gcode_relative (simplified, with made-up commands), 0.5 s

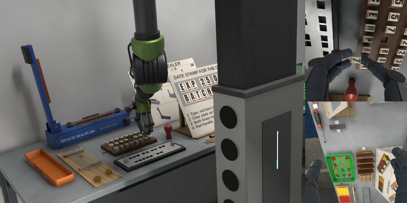R 529 -683 362, 0 0 -100, 100 0 0, 126, tips 0 -75 146, 12 74 147, -12 74 147. L 462 27 65, 0 0 -100, 100 -1 0, 15, tips 0 16 145, 12 -16 147, -12 -16 147. Base. Camera -760 778 605, 80 -53 -28, -57 -82 -9

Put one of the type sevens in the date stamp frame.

T1 G91 G1 X-0.3 Y0.2 Z0.2
T2 G91 G1 X-54.0 Y-24.8 Z-12.0 A0.0 B0.0 C0.0 S0.0
